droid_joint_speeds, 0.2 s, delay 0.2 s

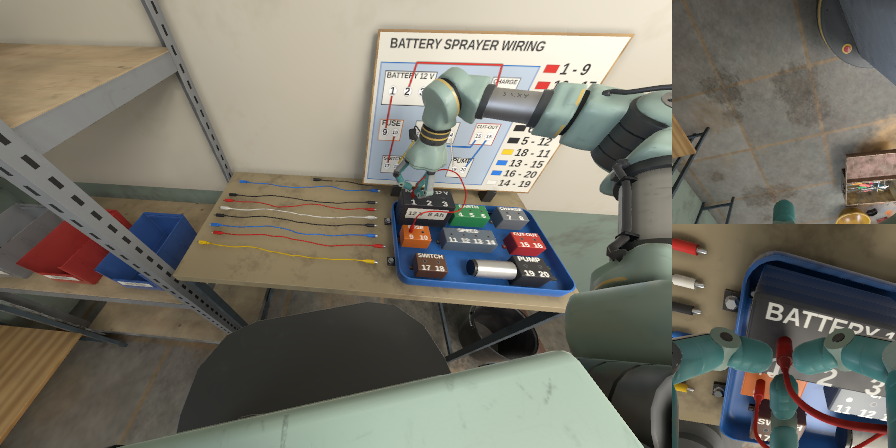R joints 104 49 -105 95 -113 102 -48, 519 -304 118, 0 0 -100, -50 -87 0, 15, tips 0 -16 132, 13 7 131, -13 7 132. L joints 167 79 -116 129 -121 165 -108, 221 383 326, 0 0 -100, 0 -100 0, 142, tips 0 82 147, 71 -41 147, -71 -41 147. Torso joints 349. Base. Head -10 50. Camera 101 -13 529, 63 -11 -77, -17 -99 0

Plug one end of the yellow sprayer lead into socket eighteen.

[0.28, -0.23, 0.02, -0.22, 0.11, 0.31, -0.15, 0.84, 0.000, 0.000, 0.000, 0.000, 0.000, 0.000, 0.001, -0.005, -0.001, 0.00, 0.00, -0.01, 0.00, 0.00, 0.00, -0.01, 0.00, 0.000, 0.000, 0.000, 0.000, 0.000, 0.000, 0.000, 0.000, 0.000, 0.000, 0.000, 0.000, 0.00, 0.00, 0.00]
